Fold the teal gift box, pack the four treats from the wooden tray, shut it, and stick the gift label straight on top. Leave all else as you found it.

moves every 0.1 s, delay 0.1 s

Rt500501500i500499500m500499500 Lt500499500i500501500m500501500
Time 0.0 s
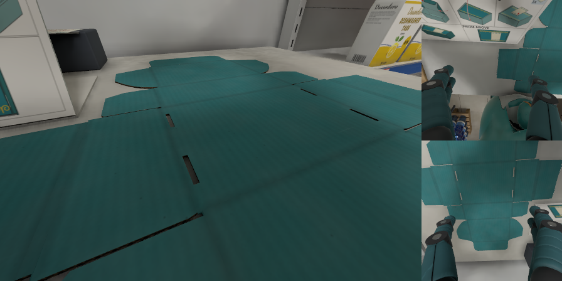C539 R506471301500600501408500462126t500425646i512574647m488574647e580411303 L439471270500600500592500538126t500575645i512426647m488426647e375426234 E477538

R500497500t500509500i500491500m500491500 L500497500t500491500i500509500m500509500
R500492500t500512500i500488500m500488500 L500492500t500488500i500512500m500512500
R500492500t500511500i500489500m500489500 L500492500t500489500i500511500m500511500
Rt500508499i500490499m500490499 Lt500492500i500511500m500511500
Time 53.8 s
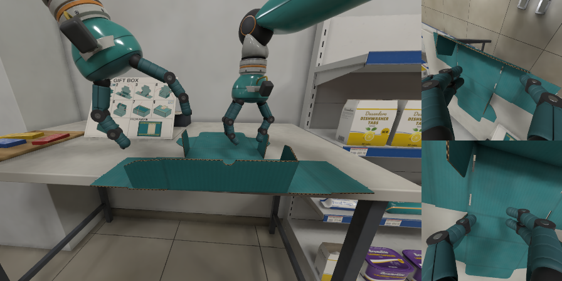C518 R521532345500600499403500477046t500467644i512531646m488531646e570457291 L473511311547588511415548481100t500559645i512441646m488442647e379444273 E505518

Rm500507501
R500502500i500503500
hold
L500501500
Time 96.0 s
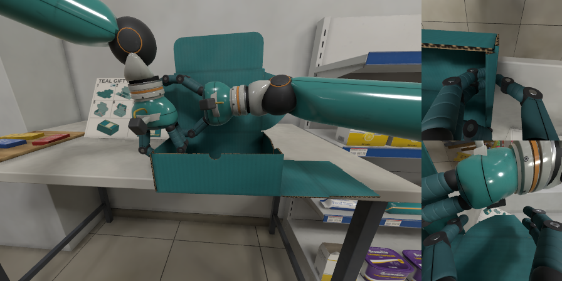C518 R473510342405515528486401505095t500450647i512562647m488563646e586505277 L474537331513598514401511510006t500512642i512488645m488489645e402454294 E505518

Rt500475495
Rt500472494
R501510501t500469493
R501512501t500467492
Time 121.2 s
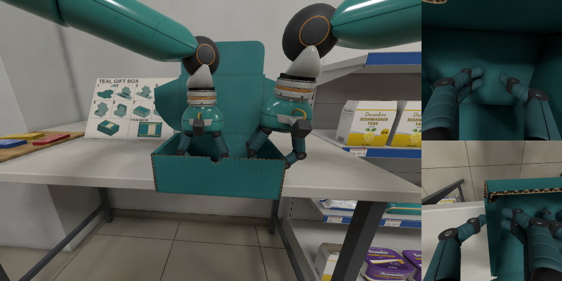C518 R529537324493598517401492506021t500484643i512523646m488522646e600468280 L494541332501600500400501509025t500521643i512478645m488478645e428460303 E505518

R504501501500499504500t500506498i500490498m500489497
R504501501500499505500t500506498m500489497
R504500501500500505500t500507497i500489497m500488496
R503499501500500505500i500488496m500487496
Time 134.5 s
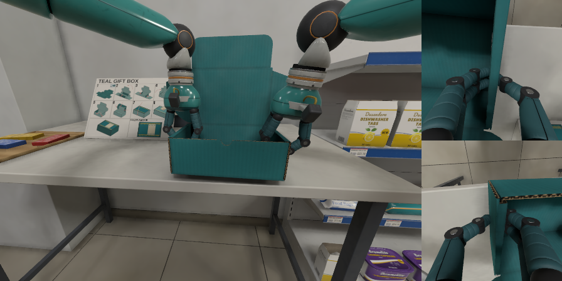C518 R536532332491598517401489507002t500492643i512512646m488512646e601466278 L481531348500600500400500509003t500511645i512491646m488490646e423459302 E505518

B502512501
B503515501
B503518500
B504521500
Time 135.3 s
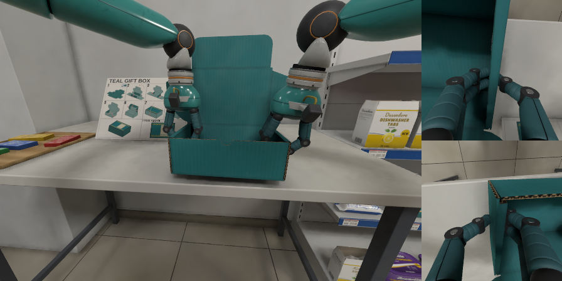C518 R536532332491598516401489507002t500492643i512512646m488512646e600466279 L481531348500600500400500509003t500511645i512491646m488490646e421459302 E505518

B506532501
B506534501
Rt500526484i500477489m500473486 B506535501
B506536501
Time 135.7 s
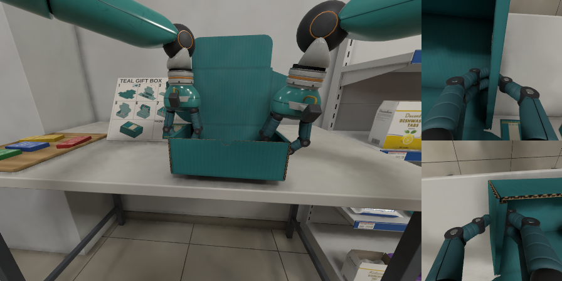C518 R536532332491598516401489507002t500492643i512512646m488512646e600466279 L481531348500600500400500509003t500511645i512491646m488490646e421459302 E505518

B507537501
Lt500470481i500524487 B507538501
B507538501
B507539501
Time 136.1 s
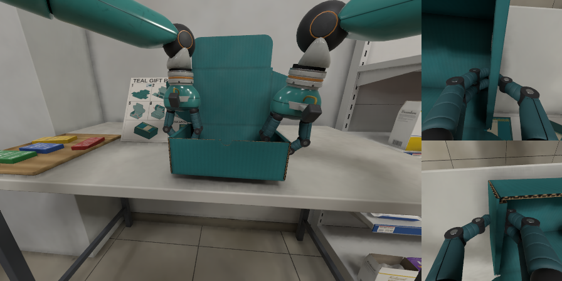C518 R536532332491598516401489507002t500492643i512512646m488511646e600466279 L481531348500600500400500509003t500511645i512491646m488490646e421459302 E505518

B506539501
B506539501
B507538501
B507538501
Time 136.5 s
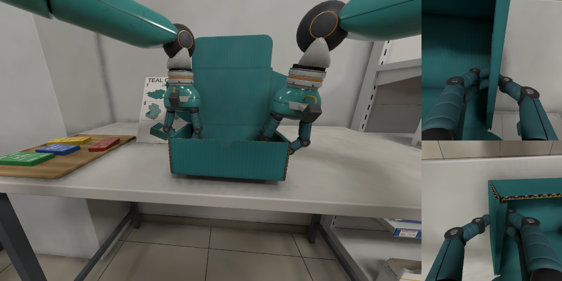C518 R536532332491598516401489507002t500492643i512512646m488511646e600466279 L481531348500600500400500509003t500511645i512491646m488490646e421459303 E505518

B507537501
B506536501
B506534501
B506532501
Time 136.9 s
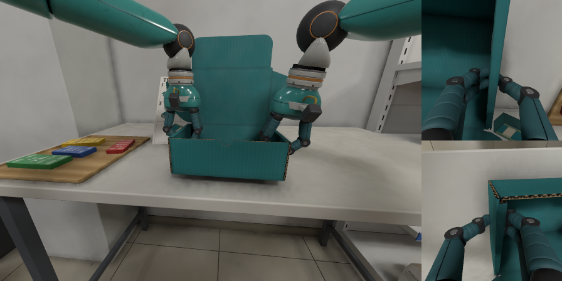C518 R536532332491598516401489507002t500492643i512512646m488511646e600466279 L481531348500600500400500509003t500511645i512491646m488490646e422459302 E505518

B505531501
B505529500
B505527500
B504525501
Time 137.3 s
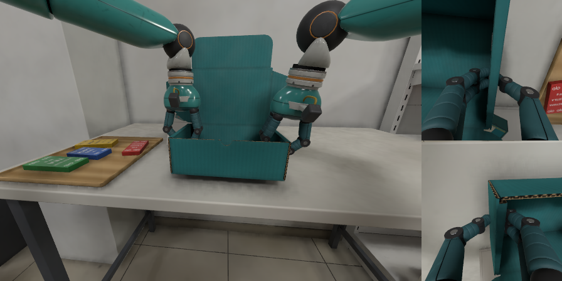C518 R536532332491598516401490507002t500492643i512512646m488511646e601466279 L481531348500600500400500509003t500511645i512491646m488490646e422459302 E505518

B504522501
B504519500
B503516500
B502514501
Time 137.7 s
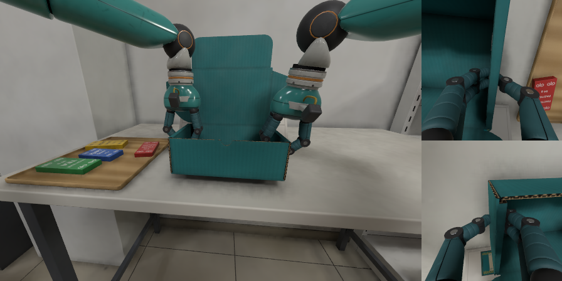C518 R536532332491598516401489507002t500492643i512512646m488511646e601466278 L481531348500600500400500509003t500511645i512491646m488490646e423459302 E505518

B502511501
B501508500
B501504500
hold
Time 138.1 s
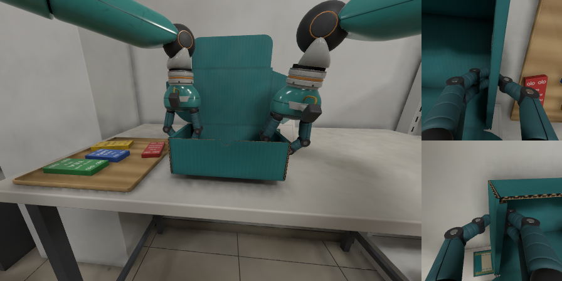C518 R536532332491598516401490507002t500492643i512512646m488511646e602466278 L481531348500600500400500509003t500511645i512491646m488490646e423459302 E505518

hold
hold
hold
R500501500 L500501500
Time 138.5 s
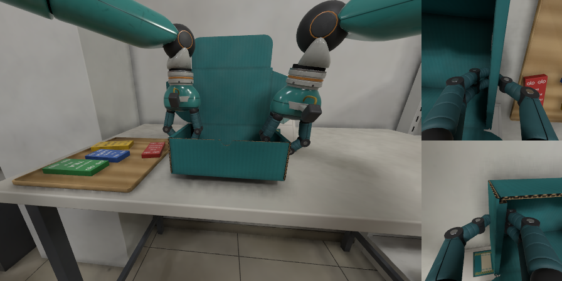C518 R536532332491598516401489507002t500492643i512512646m488511646e602466278 L481531348500600500400500509003t500511645i512491646m488490646e423459302 E505518

R500506500 L500506500
R500511500 L500511500
R500511500 L500511500
R500508500 L500508500
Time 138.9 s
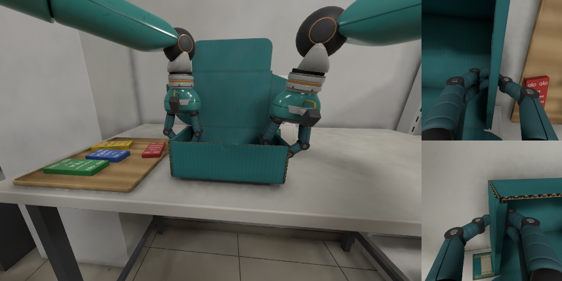C518 R536536332491598516401489507002t500492643i512512646m488511646e602468278 L481534348500600500400500509003t500511645i512491646m488490646e424461302 E505518

R500504500m500472485 L500504500
hold
hold
hold
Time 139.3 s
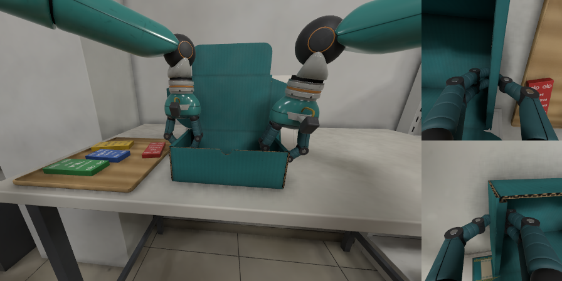C518 R536537332491598517401489507002t500492643i512512646m488511646e602469278 L481536348500600500400500509003t500511645i512491646m488490646e424462302 E505518

R500500500t500520488i500483492m500479489 Lt500477487i500519490m500519491
R500499500t500507497i500494498m500492497 L500500500t500492496i500507497m500507497
Rt500499500i500501500m500501500 L500499500t500501500i500499500m500499500
R500496501t500498500i500502500m500502500 L499497500t500502500i500498500m500498500
R500485505497500498500t500497500i500503500m500503500 L499486499t500503500i500497500m500497500
R501471510493501496500t500497500i500504500m500503500 L499472497t500503500i500496500m500496500
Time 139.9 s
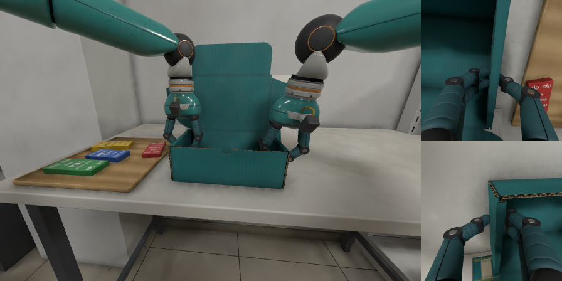C518 R536536333491598516401490508008t500489644i512515646m488514647e600467279 L481535348500600500400500509008t500513645i512489646m488488647e423460302 E505518

R502455515490501494500t500489501i500509500m500510500 L496456495t500513500i500486500m500488500
R503446514489501494500t500489501i500507500m500508500 L489448494t500520500i500480500m500480500e487470493
R504449501492500496500t500491501 L470450496500501500500t500525500i500475500m500475500e474471488
R508460487 L452459497e463479484
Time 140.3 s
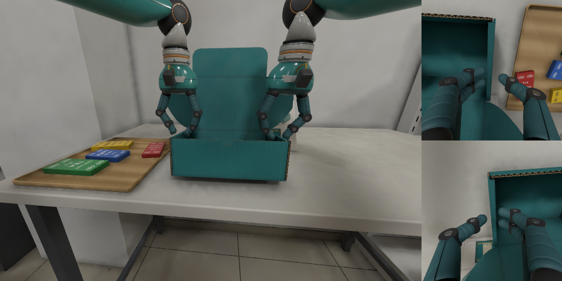C518 R537515338499600502400499510025t500479644i512522646m488522647e592457283 L477515346500600500400500509037t500528645i512474647m488474647e416449299 E505518

R511463479499500499500t500498501 L447462498t500510500i500489500e463482482
R511464477 L458464499
R511466479 L499470501
R510473482e512484488 L537480503
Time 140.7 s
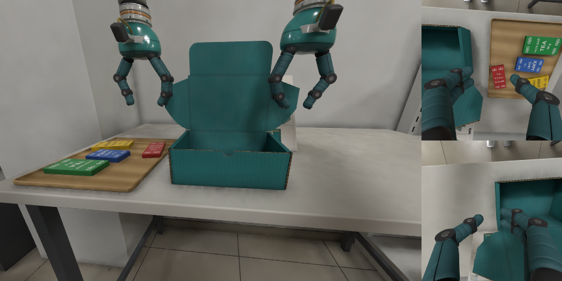C518 R542499329500600500400500510029t500476645i512523646m488523647e599450278 L458499346501600501400501510065t500542645i512460647m488460646e406443293 E505518

R507483490 L537490502
R503493497 L515496501
hold
hold
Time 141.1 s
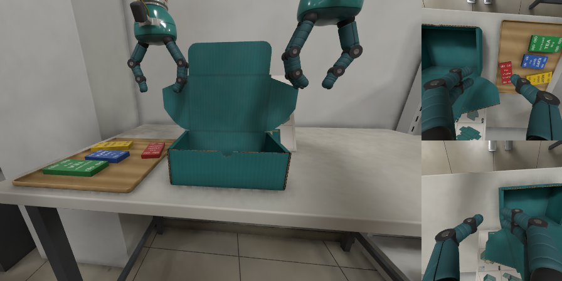C518 R544493325500600500400500510029t500476646i512523646m488523647e600447276 L469495346500600500401500510065t500542645i512459647m488459646e413442296 E505518

R500500500
hold
L500500500
hold
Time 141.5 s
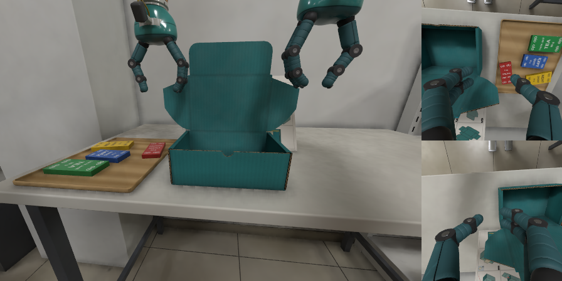C518 R544493325500600500400500510029t500476646i512523646m488523647e600447276 L469495346500600500401500510065t500542645i512459647m488459646e413441296 E505518

L499500500
L499500500
hold
hold
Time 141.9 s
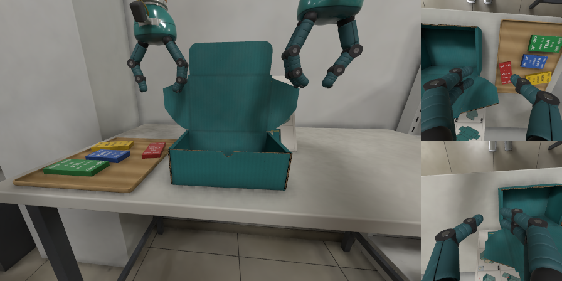C518 R544493325500600500400500510029t500476646i512523646m488523647e600447276 L469495346500600500401500510065t500542645i512459647m488459646e413441296 E505518

L476509502500496500500t500504500i500496500m500496500
L452518504500493500500t500506500i500494500m500494500
L446525509500492500500e468511489
L454529516500492500500e481511494
